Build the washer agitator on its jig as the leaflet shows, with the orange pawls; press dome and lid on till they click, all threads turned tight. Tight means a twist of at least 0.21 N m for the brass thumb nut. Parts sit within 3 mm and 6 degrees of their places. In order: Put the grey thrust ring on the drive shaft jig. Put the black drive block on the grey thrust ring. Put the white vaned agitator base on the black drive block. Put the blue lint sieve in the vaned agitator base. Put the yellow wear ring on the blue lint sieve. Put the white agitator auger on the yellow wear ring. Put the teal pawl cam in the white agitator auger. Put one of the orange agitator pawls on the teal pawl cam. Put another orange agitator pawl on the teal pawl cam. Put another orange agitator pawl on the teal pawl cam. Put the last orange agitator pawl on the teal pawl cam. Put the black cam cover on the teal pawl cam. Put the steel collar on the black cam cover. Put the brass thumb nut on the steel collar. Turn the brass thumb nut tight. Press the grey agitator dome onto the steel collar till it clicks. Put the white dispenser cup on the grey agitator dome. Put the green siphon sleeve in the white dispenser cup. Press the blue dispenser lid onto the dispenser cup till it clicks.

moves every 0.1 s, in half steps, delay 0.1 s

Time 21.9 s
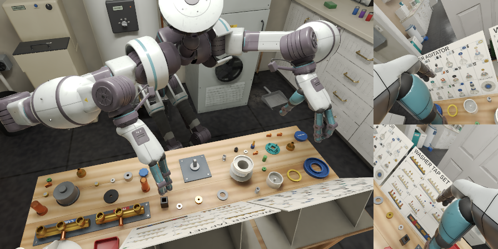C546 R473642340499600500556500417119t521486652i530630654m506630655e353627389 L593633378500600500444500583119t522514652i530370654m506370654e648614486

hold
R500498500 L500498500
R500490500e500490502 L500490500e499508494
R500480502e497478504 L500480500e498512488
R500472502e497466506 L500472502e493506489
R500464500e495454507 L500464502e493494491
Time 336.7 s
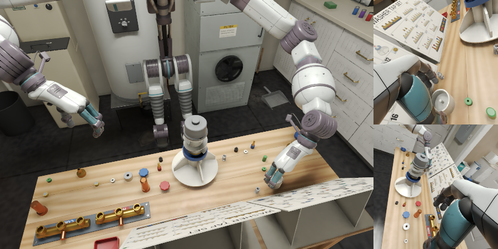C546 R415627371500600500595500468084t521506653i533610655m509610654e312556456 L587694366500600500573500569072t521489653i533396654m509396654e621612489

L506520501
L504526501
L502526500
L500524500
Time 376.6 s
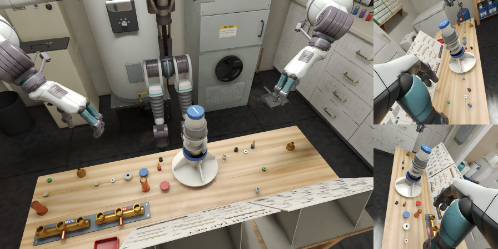C546 R415628371500600500595500468084t521506653i533610655m509610654e312556456 L590627412500600500571500571082t522493653i533391655m509391654e643570535

hold
hold
hold
hold
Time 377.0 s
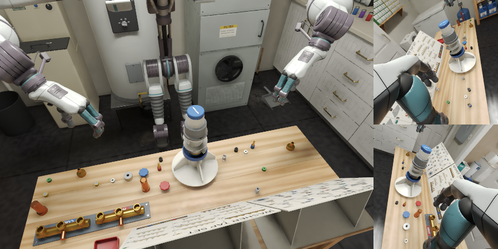C546 R415628371500600500595500468084t521506653i533610655m509610654e312556456 L590627412500600500571500571082t522493653i533391655m509391654e643570535

done
